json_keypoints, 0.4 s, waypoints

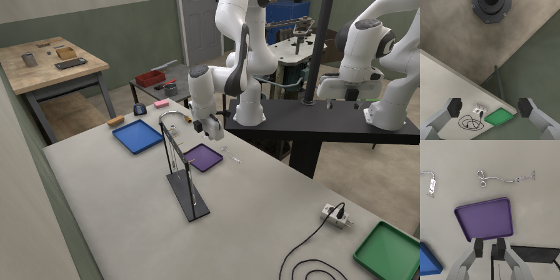R 480 -520 122, -6 5 -100, 78 63 -1, 19. L 420 -15 235, 0 0 -100, 0 100 0, 80. Camera 1285 -354 696, -79 -16 -59, -15 99 -6
{"right": {"points": [486.9, -525.8, 241.2, 464.7, -532.1, 121.8, 495.0, -507.6, 121.3]}, "left": {"points": [419.8, -15.0, 354.6, 419.9, 35.0, 234.6, 419.9, -65.0, 234.6]}}

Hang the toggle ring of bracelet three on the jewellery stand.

{"right": {"points": [445.2, -509.1, 157.4, 406.5, -491.9, 43.4, 437.1, -467.8, 43.4]}}
